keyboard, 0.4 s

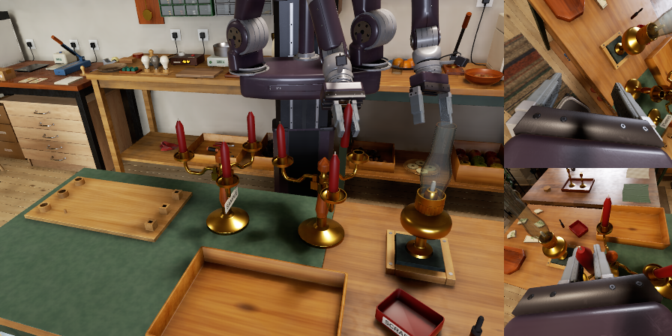R 203 354 784, 1 56 -83, -100 -4 -4, 23. L 461 398 921, 1 83 -55, -90 -24 -38, 94. Base. Camera 633, -3 49 87, 100 5 0

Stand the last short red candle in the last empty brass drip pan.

R> d30 r8 w9 x23
